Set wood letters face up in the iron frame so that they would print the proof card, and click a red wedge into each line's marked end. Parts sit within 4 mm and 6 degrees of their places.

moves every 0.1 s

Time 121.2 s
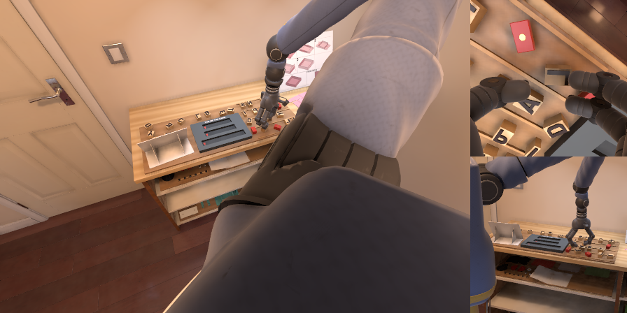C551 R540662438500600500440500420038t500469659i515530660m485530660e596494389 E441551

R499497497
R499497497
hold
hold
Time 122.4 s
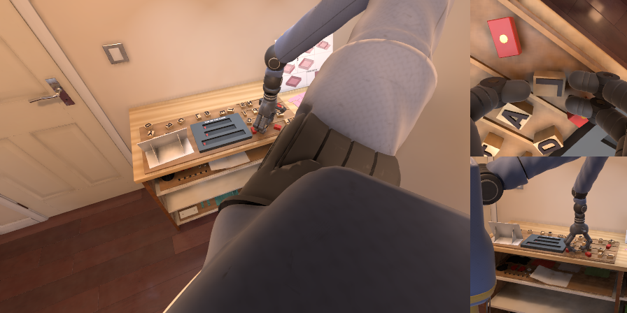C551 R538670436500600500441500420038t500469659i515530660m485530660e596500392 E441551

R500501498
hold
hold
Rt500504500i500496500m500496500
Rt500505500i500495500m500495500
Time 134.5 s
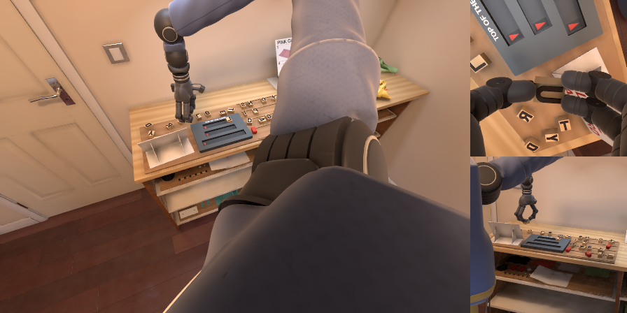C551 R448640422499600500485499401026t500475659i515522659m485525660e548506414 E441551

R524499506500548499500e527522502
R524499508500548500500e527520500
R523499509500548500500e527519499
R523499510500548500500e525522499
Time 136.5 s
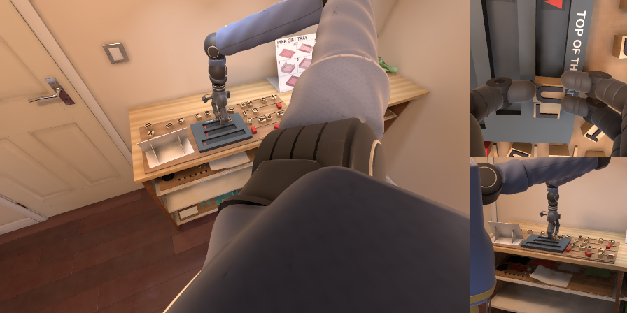C551 R481665445500600500463500593026t500475659i515522659m485525660e573529413 E441551

hold
hold
hold
R502498498500499500500
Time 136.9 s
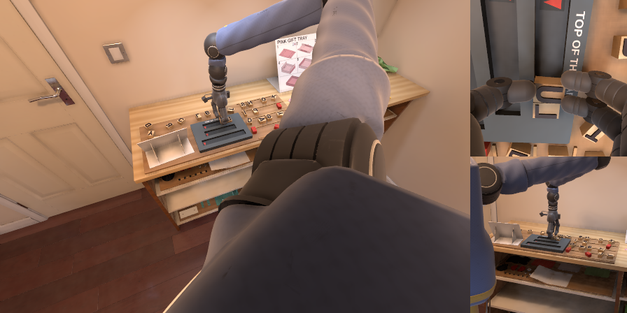C551 R481665446500600500463500593026t500475659i515522659m485525660e573529413 E441551

R504498498500497500500
R505498499500497500500
R505498500
R504499500
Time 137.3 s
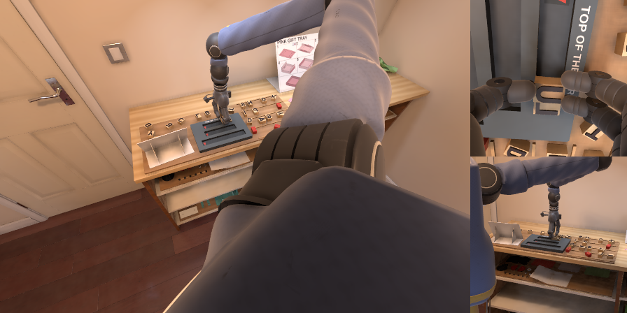C551 R483665446499600500460500592026t500475659i515522659m485525660e575531412 E441551

R502501499
R501503499
R501503499
R501503499
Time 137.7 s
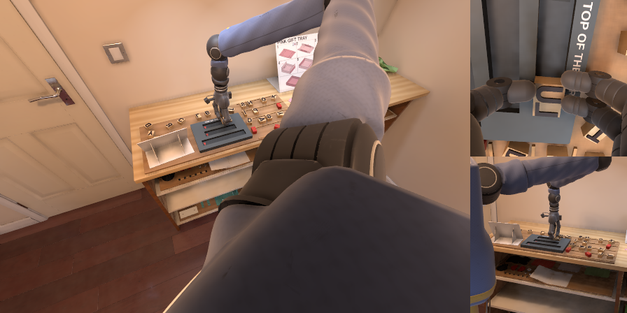C551 R483667446500600500460500592026t500475659i515522659m485525660e575531412 E441551

R502503499
R502502499
hold
hold
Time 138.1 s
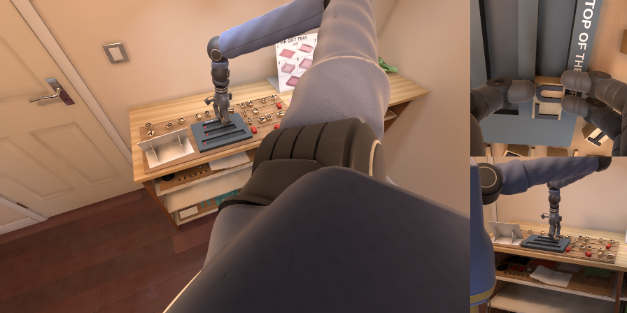C551 R484668446500600500460500592026t500475659i515522659m485525660e574531412 E441551

hold
Rt500501499m500498499
Rt500501500m500499500
Rt500499500i500502500m500501500
R501496498t500497500i500503500m500503500
R500491498t500495500i500505500m500505500
R499486499500498499500t500495500i500506500m500504500
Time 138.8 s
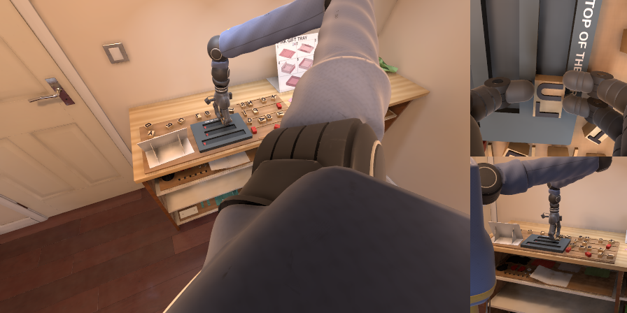C551 R484667446500600500460500592032t500472659i515525659m485528660e575531412 E441551

R493479499500491499500m500502500
R485474499500483500500
R474481500500472500500
R466490501500463499500i500501501
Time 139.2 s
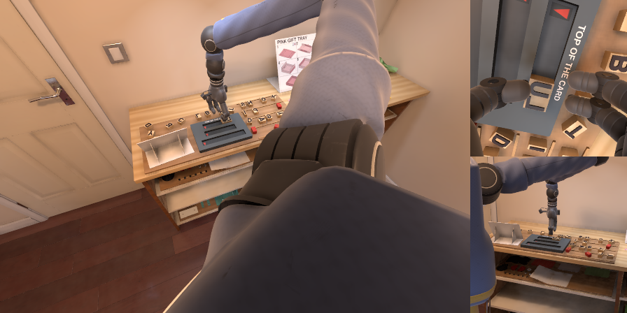C551 R477659447500600500439500579038t500469659i515529659m485530660e568522413 E441551

R461496501500458499500
R460498501500456500500
R460498501500455501500
R460498501500455501500
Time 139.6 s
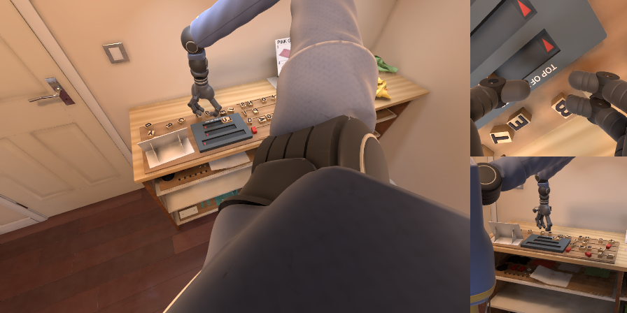C551 R461658448501600500404501526039t500469659i515530660m485530660e545509415 E441551

R460498502500455501500
R460498501500455501500
R460499501500455501500
R460500501501456501500
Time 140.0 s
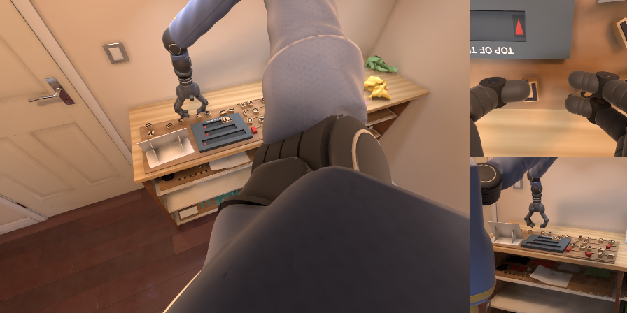C551 R443658449501600499408500460039t500469659i515530660m485530660e522501414 E441551

R462504501501458501500
R466506501500462500500
R475508500500472500500
R485508499501483501500
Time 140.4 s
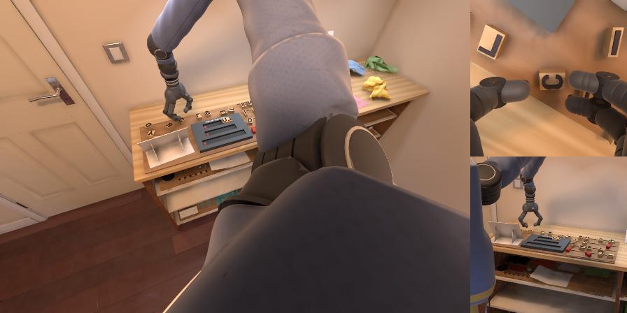C551 R429661450501600499443500418039t500469659i515530660m485530660e502499411 E441551

R495506499501492501500
R499501499
R500499499500500501500
hold
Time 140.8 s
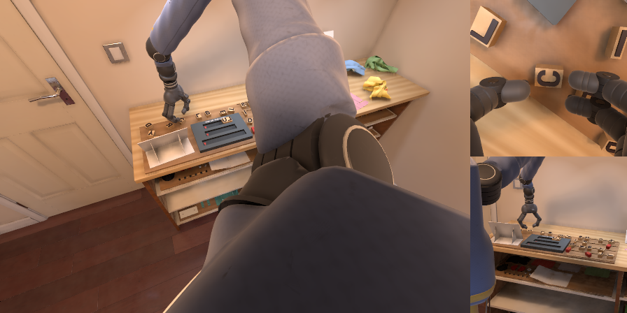C551 R428664450500600500449500414039t500469659i515530660m485530660e500500411 E441551

hold
hold
R501501498
R501504498
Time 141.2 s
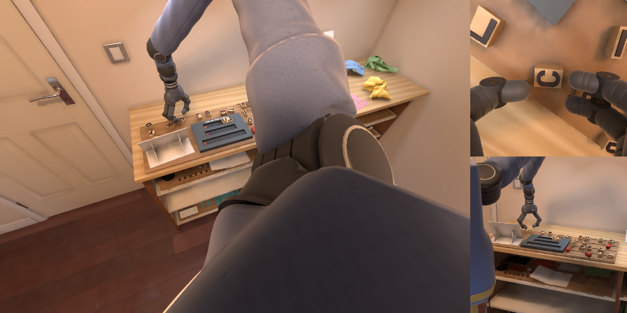C551 R428664450500600500449500414039t500469659i515530660m485530660e500501411 E441551

R502509498500501500500
R501512499
R501511499
R500506499
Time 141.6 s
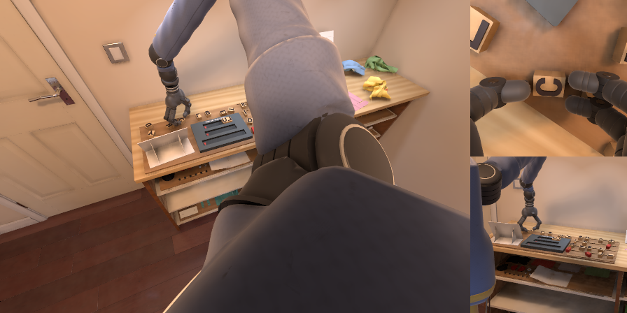C551 R428669450500600500448500415039t500469659i515530660m485530660e499504412 E441551

hold
R501499498
Rt500505500i500495500m500495500
hold
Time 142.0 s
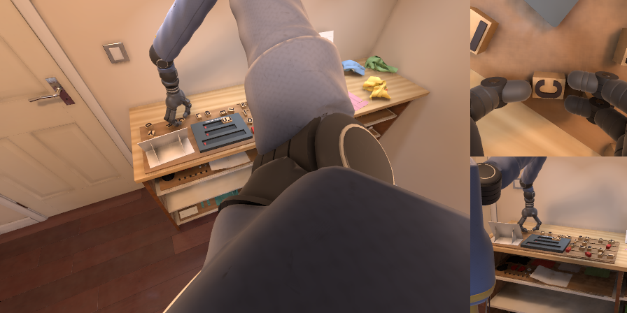C551 R428670450500600500448500415034t500471659i515528660m485528660e499504412 E441551

Rt500505500i500495500m500495500
Rt500503500i500495500m500495500
Rt500498499i500499499m500499499
Rt500500499i500498499m500498499
Rt500501498
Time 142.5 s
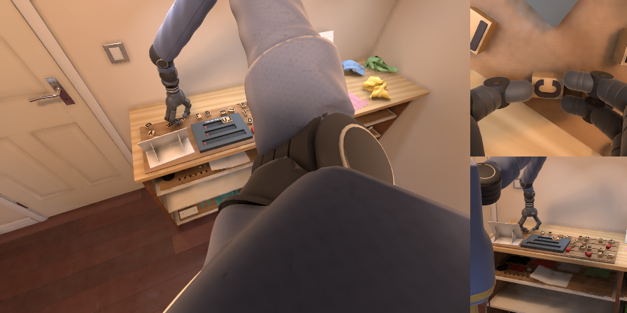C551 R428670450500600500448500415029t500473659i515524660m485524660e499504412 E441551

Rt500503499i500497499m500497499
hold
hold
R500492499
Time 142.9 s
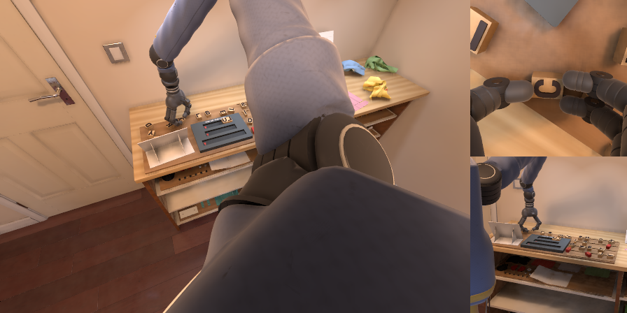C551 R428670450500600500448500415029t500473658i515523660m485523660e499504412 E441551

R501485499501501500500
R503472498501504500500t500503499
R506464497500508500500
R515470497500519500500
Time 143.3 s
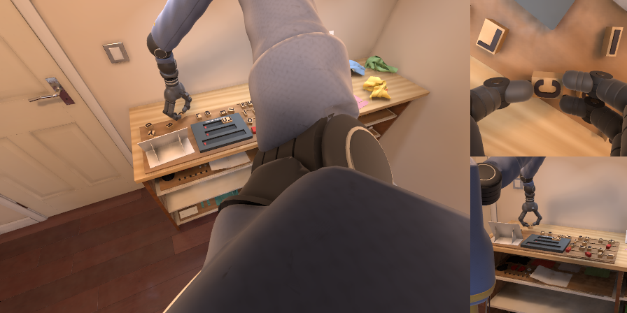C551 R429660450500600501443500418028t500473658i515523660m485523660e504498411 E441551

R525484496500530500500
R533494496499540500500
R536497495499546501500
R539499495500549500500
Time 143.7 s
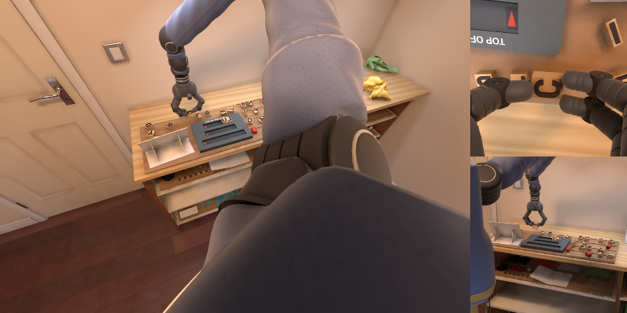C551 R444656448499600500405499469028t500473658i515523660m485523660e523501414 E441551

R539498493500549500500
R538497493499548500500
R539498494499549500500
R539499495499549500500
